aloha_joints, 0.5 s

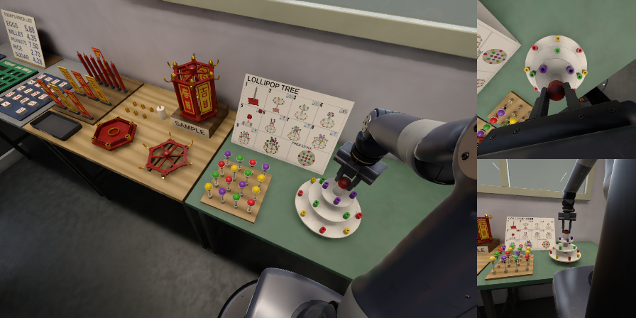R joints -7 25 98 0 57 32, 449 45 201, 0 -1 -100, -42 -91 1, 31. Torso joints 539. Base. Camera 8 185 757, 55 26 -80, 42 -91 0
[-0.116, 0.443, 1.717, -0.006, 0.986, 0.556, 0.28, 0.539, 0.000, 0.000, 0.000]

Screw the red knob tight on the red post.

[-0.115, 0.444, 1.718, -0.006, 0.986, 1.738, 0.18, 0.539, 0.000, 0.000, 0.000]
